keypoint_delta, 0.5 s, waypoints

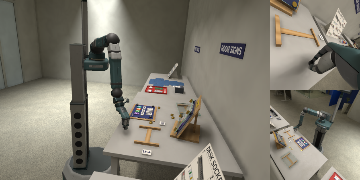R -38 569 1062, 0 100 -1, 48 -1 -87, 5, tips 15 32 124, 16 60 126, 7 44 66. Base. Camera 606, 1 28 96, 100 -5 0

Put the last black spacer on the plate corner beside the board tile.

R539490627498499494500500507t501511497i501489496m500501496
